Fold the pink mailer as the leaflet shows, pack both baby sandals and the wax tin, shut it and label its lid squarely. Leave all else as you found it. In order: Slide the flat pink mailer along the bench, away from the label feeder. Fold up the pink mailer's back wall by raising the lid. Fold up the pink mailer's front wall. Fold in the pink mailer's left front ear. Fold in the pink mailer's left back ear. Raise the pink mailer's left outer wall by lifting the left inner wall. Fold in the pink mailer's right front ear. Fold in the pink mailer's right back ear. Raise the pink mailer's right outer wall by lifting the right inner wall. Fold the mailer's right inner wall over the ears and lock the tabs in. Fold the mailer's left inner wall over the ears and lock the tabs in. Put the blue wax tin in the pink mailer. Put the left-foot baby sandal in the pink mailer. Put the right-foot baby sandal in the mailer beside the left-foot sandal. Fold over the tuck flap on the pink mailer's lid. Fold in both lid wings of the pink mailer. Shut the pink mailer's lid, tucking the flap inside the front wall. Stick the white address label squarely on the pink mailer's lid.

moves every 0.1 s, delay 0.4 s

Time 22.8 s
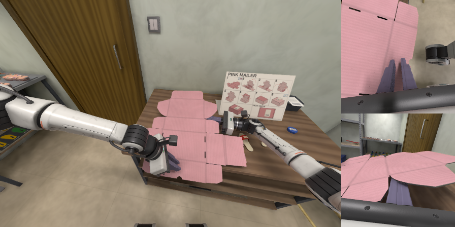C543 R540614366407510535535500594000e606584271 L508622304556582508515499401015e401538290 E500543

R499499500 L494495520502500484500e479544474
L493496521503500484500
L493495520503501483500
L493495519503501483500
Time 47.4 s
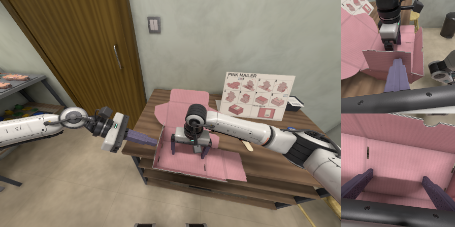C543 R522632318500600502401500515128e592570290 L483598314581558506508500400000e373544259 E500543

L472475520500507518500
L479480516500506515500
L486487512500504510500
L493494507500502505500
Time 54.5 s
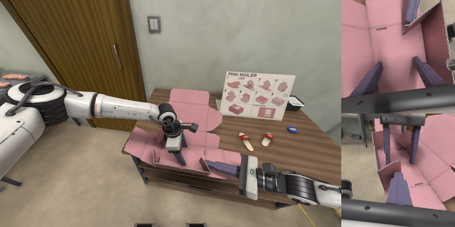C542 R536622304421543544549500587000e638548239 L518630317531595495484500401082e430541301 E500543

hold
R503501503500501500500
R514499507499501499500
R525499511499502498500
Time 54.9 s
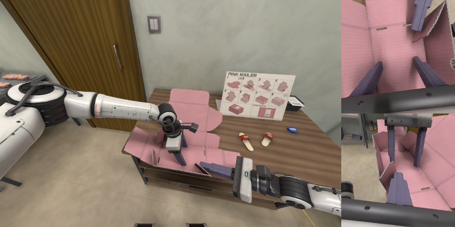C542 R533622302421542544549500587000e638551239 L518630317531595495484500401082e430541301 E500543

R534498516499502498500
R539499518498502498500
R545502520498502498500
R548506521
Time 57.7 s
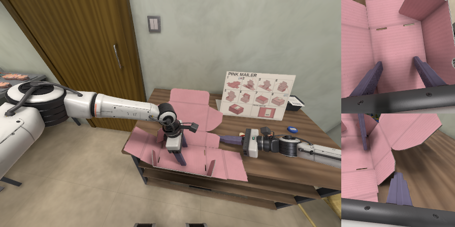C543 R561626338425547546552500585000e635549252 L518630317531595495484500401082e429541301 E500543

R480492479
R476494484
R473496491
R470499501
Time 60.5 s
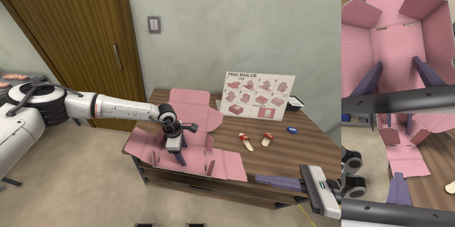C542 R588624288425556534541500591000e639533212 L518630317531595495484500401082e430541301 E500543

hold
R498514504
R495528507
R491536512500499500500
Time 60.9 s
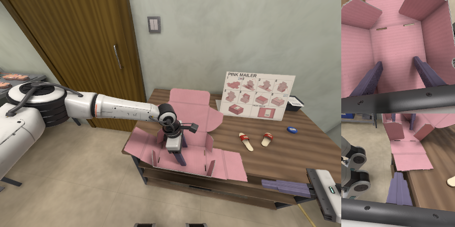C542 R590624286425558532540500592000e639532212 L518630317531595495484500401082e430541301 E500543

R485534514
R480512513
R479486511
R483469509
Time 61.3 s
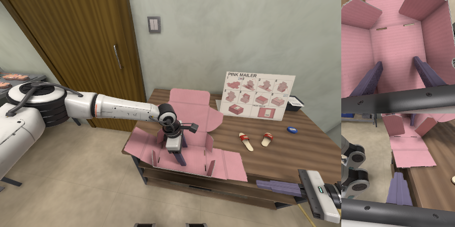C542 R587634289424557532539500592000e640537221 L518630317531595495484500401082e430541301 E500543

R487461508
R486460510
R483462512
R479465512
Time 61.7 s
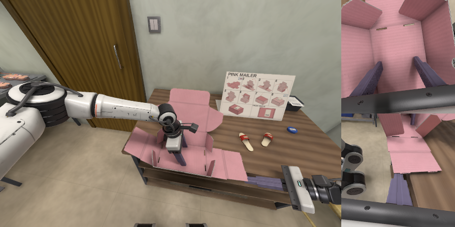C542 R579631293425558532539500592000e640538222 L518630317531595495484500401082e430541301 E500543

R476469511
R475474510500500501500
R473478509
R467482509
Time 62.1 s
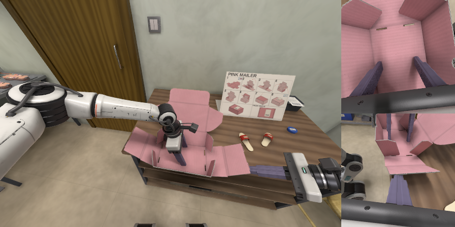C542 R571614297425558532539500592000e639533216 L518630317531595495484500401082e430541302 E500543

R462485509
R459489508
R460493507
R466497506
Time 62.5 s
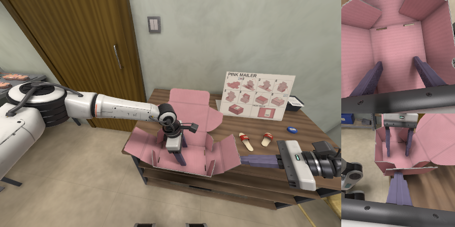C542 R559603301425558532539500592000e640533219 L518630317531595495484500401082e430541302 E500543

R475498505
R487499504
R498500502
R513500499
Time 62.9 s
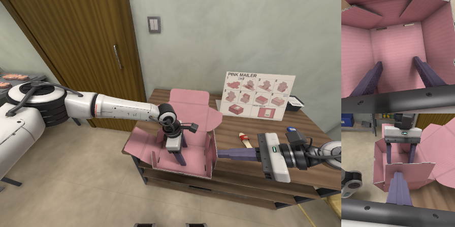C542 R542600304425558532538500592000e640538229 L518630317531595495484500401082e430541301 E500543

R528499497
R542495496499499498500e500486470
R551489497498498496500
R553481501497496492500
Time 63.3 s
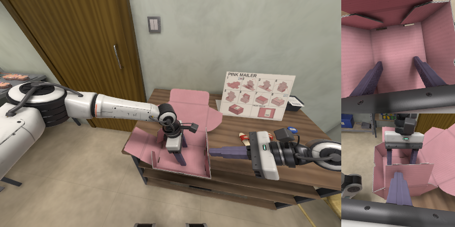C542 R541599304425557532539500592000e640539229 L518630317531595495484500401082e430541301 E500543

R551475505495493486500
R548472507494492484500
R544473508494493484500
R534479507495495487500
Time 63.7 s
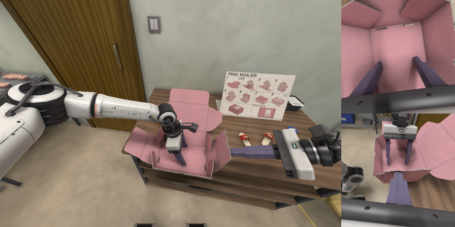C542 R561593302428563528535499593000e639533217 L518630317531595495484500401082e429541302 E500543

R523486505497497491500
R512493504498498495500
hold
hold
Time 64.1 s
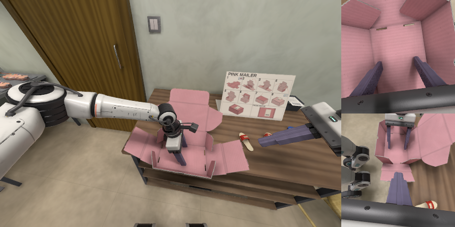C542 R580581305441579516525500597000e640534223 L518630317531595495484500401082e430541301 E500543

hold
R501504503502496499540 L500516508
R502506504504492498540 L502516517
R503508506505488497540 L502516524
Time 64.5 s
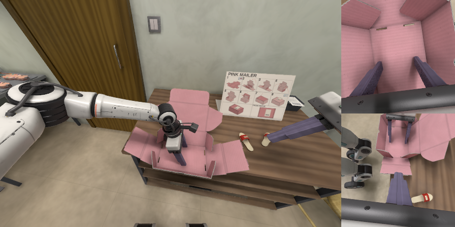C542 R582579305444582514524500597000e640535225 L518630317531595495484500401082e430541301 E500543

R504509507506485496540 L501516524
R504510509508482495540 L500516525
R505511509509480495540 L500516525
R505512510509479494540 L500516524500500501500
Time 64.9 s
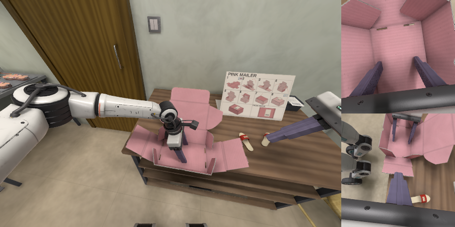C542 R583581307445583512512494599000e640536228 L520630323531595495484500401082e432542302 E500543

R505512510509479494540 L499514520
R505512510509479494522 L495505512
R505512509509478494500 L492492505
R505511509510478494500 L489472501
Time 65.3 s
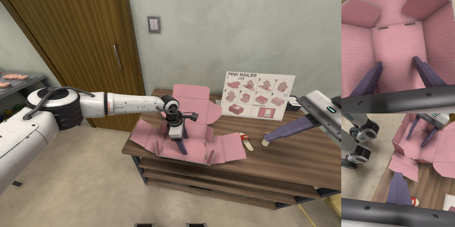C542 R585585310449586507481481596019e640538234 L521630332531595495483500401082e437545302 E500543

R505510508510479494500 L489454498
R505511509510479494500 L486449497
R505512509510479495500 L483451498500500501540
R505511508509480495500 L470465503500500503540
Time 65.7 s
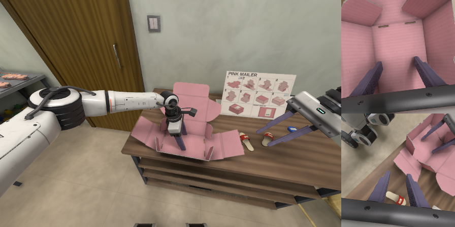C543 R587590313455589504449471581041e639541239 L518624335530595495483500401082e435542301 E500543

R504509508509481495500 L457480508500500504540e475483493
R503508508508484495500e499500505 L453492510500499505540
R503507506506487496500e499498505 L456499510500499505540
R502505504504491497500 L466502508500500505529
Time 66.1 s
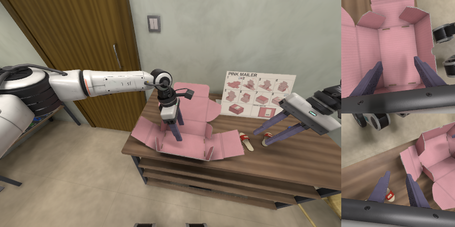C543 R589595317461592504424466555041e638543244 L509604335528596496484501401082e425530300 E500543

R502504502503494498500 L477502506
L488501503500500502500
R500501500
hold
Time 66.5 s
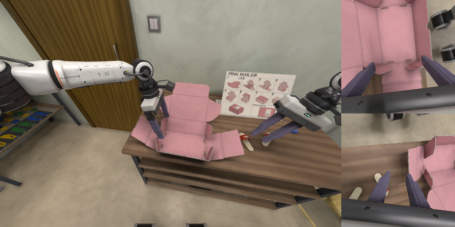C543 R591597320466594505413466535041e637543246 L491602338522597496485500401122e416527297 E500543

hold
hold
hold
hold
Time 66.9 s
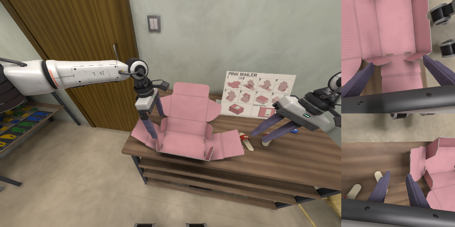C543 R591598320466594505412466532041e637543246 L488602339520598496485500401128e415527296 E500543

hold
R500499499 L500500499
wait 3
R501506498499504501485 L500506504495501501500
R501512497498508502500 L500512508490503502500
R497519499499507503500 L501514506492502501500
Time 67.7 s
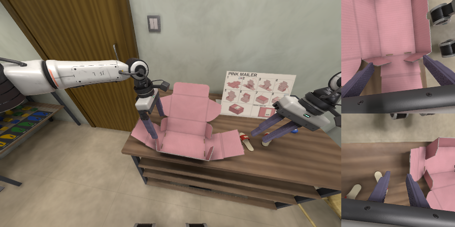C543 R591598320466594505412466532041e637543245 L488602339520598496485500401128e415527296 E500543

R491524501500504502500 L500512502496501501500
R489523502500502501500 L499510499501501500500
R490521502499502501500 L499510498506500499500
R492517501 L498512497508500499500
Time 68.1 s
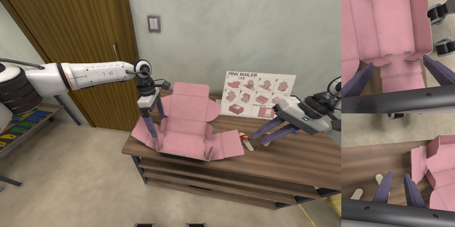C543 R590603319464593506416465540026e638543243 L488606341519597486482489402128e421531299 E500543

R495512501500501501500 L499512497507500499500
R498506501 L500510496
hold
hold
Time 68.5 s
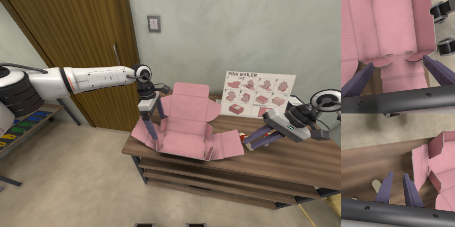C543 R586612320463593507417464543026e637545245 L487610341520598494482498402128e417531298 E500543

hold
R492499502501496498530
R483496504503492496500 L500508496499500500484
R479488505504488496500 L502508493
R479481505504486497500 L503508490499500500468
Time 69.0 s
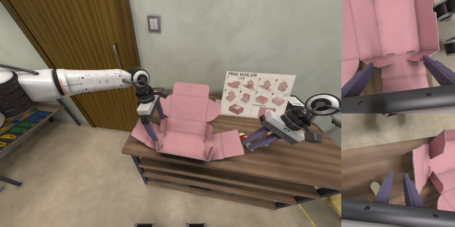C543 R585614320462592507418463543026e637546245 L487610341520598497482501402128e416531297 E500543

R476481505504488498500 L505509491
R474484506503492499500 L505509495499501501460
R474488506502495500500 L506509497498501501478
R474491506 L505508497498500500478
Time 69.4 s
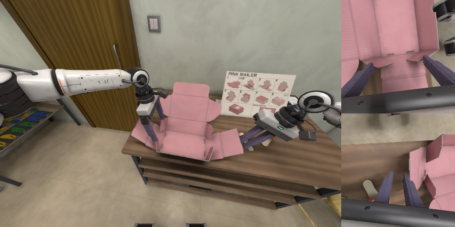C543 R578610321466594507411466530034e635547251 L488610340521598497482501402128e415531297 E500543

R474494505 L503509497
R475497505 L503509498499500500483
R479500505 L503511498
R482502504 L502510499499501500484
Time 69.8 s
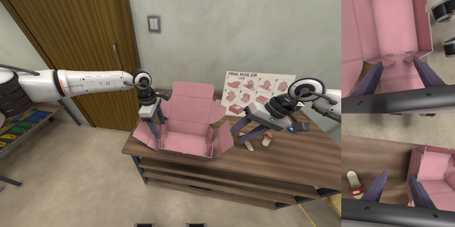C543 R567603324467594507408466518056e632548259 L490611339520598497482501402070e416531298 E500543

R490502502 L502511499
R497501501500499500500 L502509498
L502509498
hold
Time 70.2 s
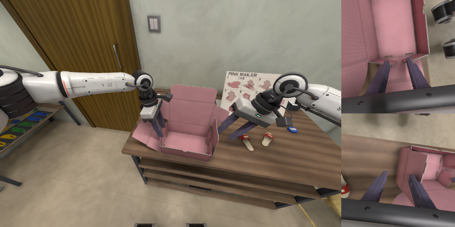C543 R557602326467594507408466518056e628550266 L491612338521598497482501402034e417532298 E500543

hold
hold
hold
R496501498
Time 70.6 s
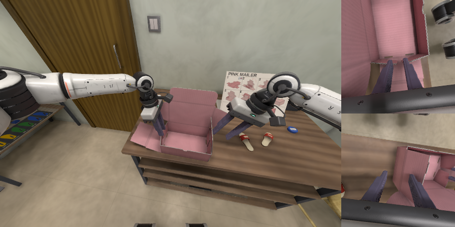C543 R555602326467594507408466517056e627550266 L491613338521598497481500402027e417533298 E500543

R492501496e500497501
R487507498
R482514502
R478518504499500501500
R479519504499500502494
R484518503500500500500
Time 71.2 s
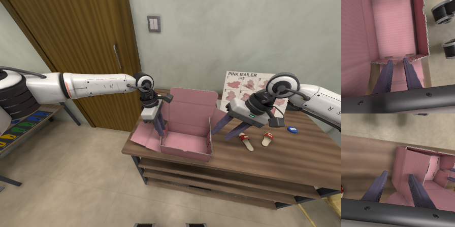C543 R553602325467594507408466517056e627550267 L491613338521598497481501402027e417533298 E500543

R491517502500500496500
R495518501498500493500
R498518501497500490500
R501516501497500488500
